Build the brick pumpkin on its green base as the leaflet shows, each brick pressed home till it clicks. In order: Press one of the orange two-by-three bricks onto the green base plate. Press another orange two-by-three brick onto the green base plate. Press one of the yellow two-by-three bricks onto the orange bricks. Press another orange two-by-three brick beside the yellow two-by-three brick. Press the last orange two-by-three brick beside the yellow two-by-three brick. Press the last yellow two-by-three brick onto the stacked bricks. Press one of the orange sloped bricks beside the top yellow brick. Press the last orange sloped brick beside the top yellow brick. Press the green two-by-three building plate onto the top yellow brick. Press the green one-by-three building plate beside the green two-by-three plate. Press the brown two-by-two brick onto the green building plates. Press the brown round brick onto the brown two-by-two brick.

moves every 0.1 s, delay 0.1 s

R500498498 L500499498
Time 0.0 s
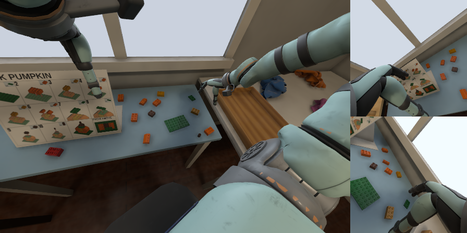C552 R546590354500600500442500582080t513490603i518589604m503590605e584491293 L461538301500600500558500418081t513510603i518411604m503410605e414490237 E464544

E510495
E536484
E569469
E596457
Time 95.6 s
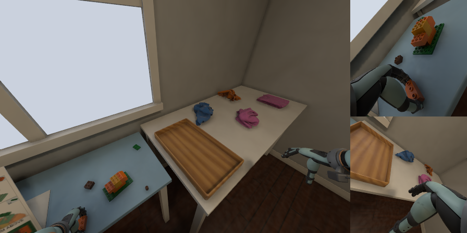C535 R606597311500600500499500600080t513490603i518589604m503590605e605499240 L402657287500600500539500408046t513492605i518434605m504434605e396610192 E499528

L500486499t502474495i499515497m500505498
L500476500500498499500t503464491i499521495m500509497
L497466507500492498500t502467491
L494461516501487498500t502467491i500523494m500512497
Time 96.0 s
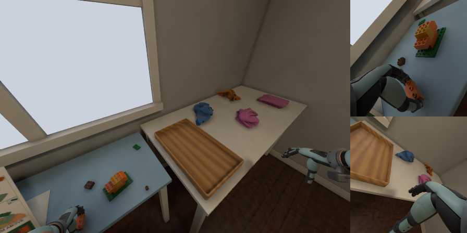C535 R607597311500600500499500600080t513490603i518589604m503590605e605499240 L402649287501600500542500409042t513489604i517435605m504434605e396611195 E499528

L489470529500484500500
L485483538498483502500
L488482534499483502500
L497477521500485501500
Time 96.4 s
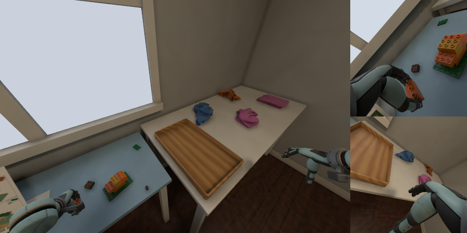C535 R607597311500600500499500600080t513490603i518589604m503590605e605499240 L397638301501600500562499422042t512489604i519436605m504435605e399620216 E499528

L512475508503495498500
L524477503505505495500e507504510
L531487513503503497500
L535499527499497501500
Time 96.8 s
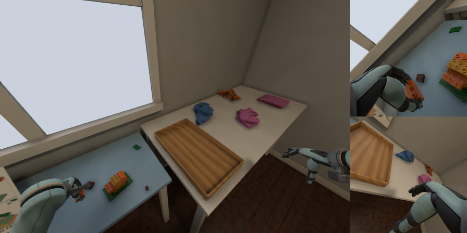C535 R606597311500600500499500600080t513490603i518589604m503590605e605499239 L404629306505600505566500425042t512489604i519436605m504435605e405624226 E499528

L535509533497493503500
L532515530497492504500
L522518518498495503500
L510518507499498501500e499499504
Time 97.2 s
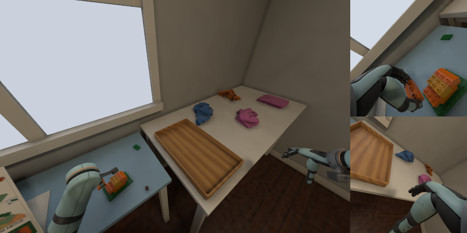C535 R606597311500600500499500600080t513490603i518589604m503590605e605499239 L418634318500600501573500432042t512489604i519436605m504435605e417628240 E499528

L502511501500499500500e494498500
hold
Lt504466490
hold
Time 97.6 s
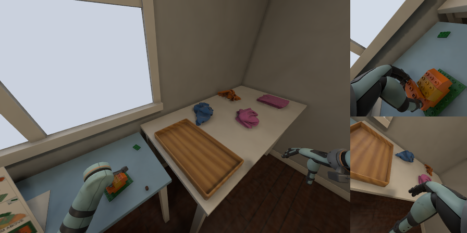C535 R607597311500600500499500600080t513490603i518589604m503590605e606499240 L420638320500600500574500433042t512489604i519436605m504435605e416627241 E499528

hold
L497503498502498498500
L495508497503497497500
L496512497502498498500
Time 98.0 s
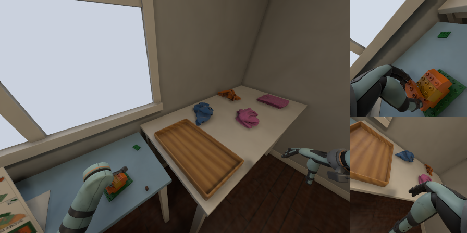C535 R606597311500600500499500600080t513490603i518589604m503590605e605499239 L419639320501600502576500434041t513489604i519435605m504435605e414627238 E499528

L498513499
L500509500
L501504500
L500502500
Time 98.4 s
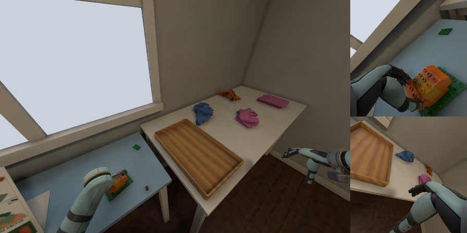C535 R606597311500600500499500600080t513490603i518589604m503590605e605499239 L419644320503600503576500435041t513489604i519435605m504435605e412627237 E499528

L499502499
L500504499
L500507499
L499509499
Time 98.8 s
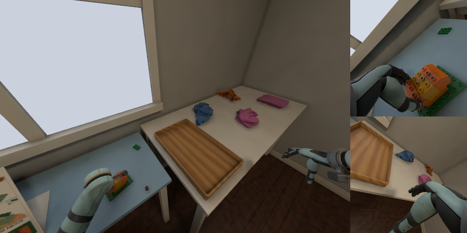C535 R606597311500600500499500600080t513490603i518589604m503590605e605499240 L419645320502600503576500435041t513489604i519435605m504435605e412627237 E499528

L499510499
hold
hold
L499503499e497499500
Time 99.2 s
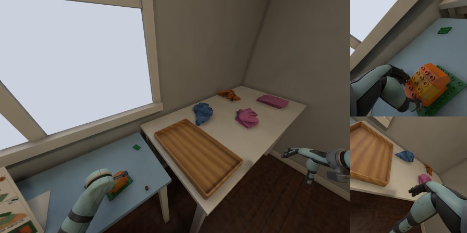C535 R606597311500600500499500600080t513490603i518589604m503590605e605499240 L418646321502600504576501435041t513489604i519436605m504435604e411627237 E499528

L500500499
L500500499
hold
hold
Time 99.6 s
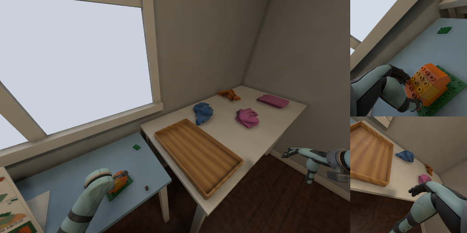C535 R606597311500600500499500600080t513490603i518589604m503590605e605499240 L419646320502600503576500435041t513489604i519436605m504435605e411626237 E499528

L500499499t502474494i499517496m500509498
Lt500491499i499506499m500503499
L499498499t500501500i500499500m500499500
Lt500501500i500499500
Lt500501500i500498500m500498500
L500496499t500501500i500498500m500498500
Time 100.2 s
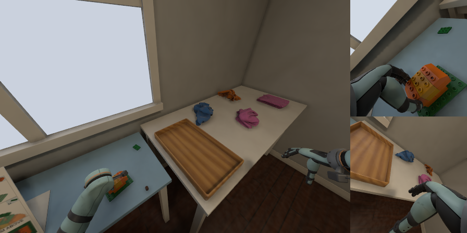C535 R606597311500600500499500600080t513490603i518589604m503590605e605499239 L419646320502600503576500435046t513492604i518434605m504433605e411626236 E499528

L500487499t500505500i500494500m500494500
L497477498t500508499i500491500m500491500
L485472491500502500500t500505500i500493500m500493500
L473471484500505501500e485496491
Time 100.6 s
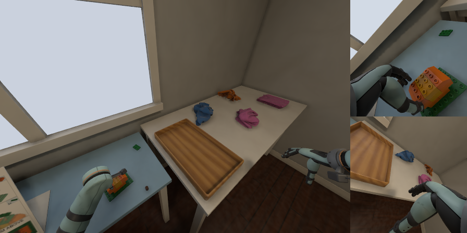C535 R606597311500600500499500600080t513490603i518589604m503590605e605499239 L417639319503600503576500435058t513497604i518427605m504426605e413627237 E499528

L463476478500506501500t500499500i499499500e474492483
L457481475500505501500t500499500e470489476
L455484474499505500500e469486472
L456485474499505500500e471483470
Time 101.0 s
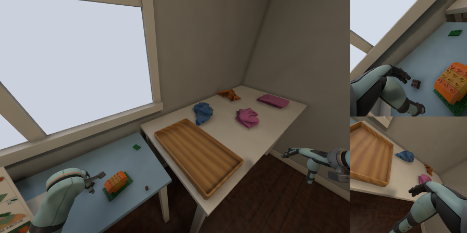C535 R606597311500600500499500600080t513490603i518589604m503590605e605498239 L401629309502600503570501429060t512497604i518424605m504424605e400622227 E499528

L458484474499505501500
L460481473500506501500
L464477470500506501500
L468473468499505501500
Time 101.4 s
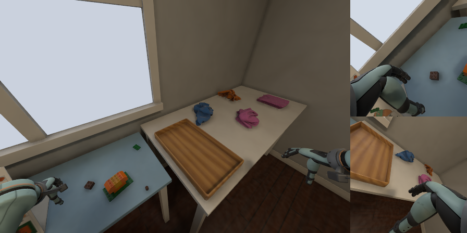C535 R607597311500600500499500600080t513490603i518589604m503590605e605499239 L383622298502600502563500423060t512497604i517424605m504424605e390614213 E499528

L474469466499505501500
L480466466499505501500
L483465466499505500500
L485467468499505500500e492479476
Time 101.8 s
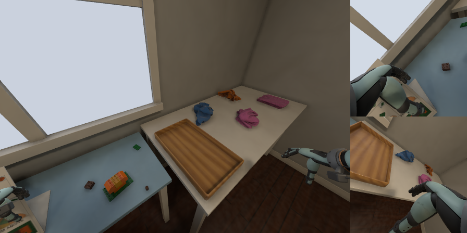C535 R607597311500600500499500600080t513490603i518589604m503590605e606499240 L372608283501600501557500418060t512497604i517424605m504424605e384603200 E499528

L488473474500504501500
L492481482500503500500
L496490490499502500500
hold
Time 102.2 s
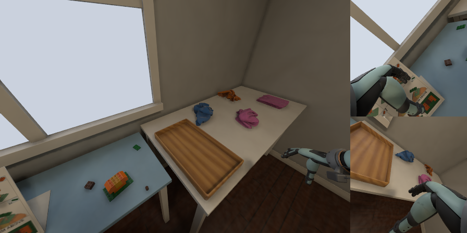C535 R607597311500600500499500600080t513490603i518589604m503590605e606499240 L368598274500600501551500414060t512497604i517424605m504424605e383598194 E499528

hold
hold
B500502501
B500509505
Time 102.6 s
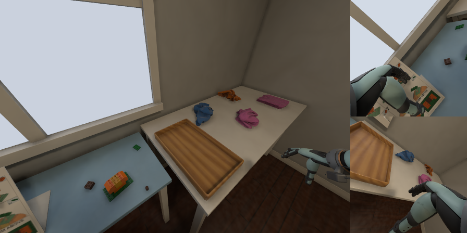C535 R607597311500600500499500600080t513490603i518589604m503590605e605499240 L367598273500600500551500414060t512497604i517424605m504424605e382598194 E499528

B500520510
B500530515
B500539520
B500547524
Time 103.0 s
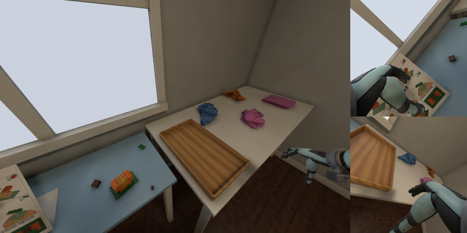C535 R605598311500600500499500600080t513490603i518589604m503590605e601499241 L366598273500600500551500414060t512497604i517424605m504424605e379598193 E499528

B500553527
B499559531
B499563533
B499566534
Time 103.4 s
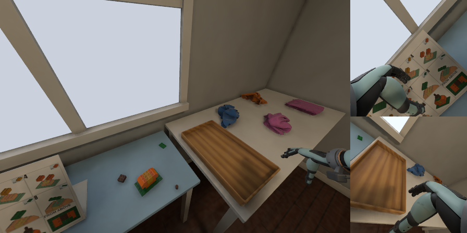C535 R606598311500600500499500600080t513490603i518589604m503590605e601499241 L367598273500600500551500414060t512497604i517424605m504424605e379598192 E499528

B499567535
B499566534
B499563533
B499559531
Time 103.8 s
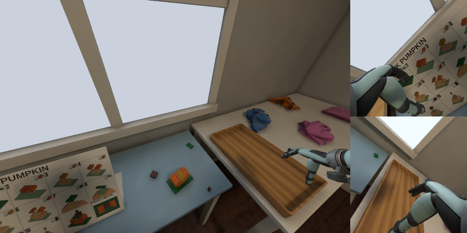C535 R607597311500600500499500600080t513490603i518589604m503590605e603499241 L368598273500600500551500414060t512497604i517424605m504424605e380598192 E499528

B500554528
B500547524
B500539520
B500530516
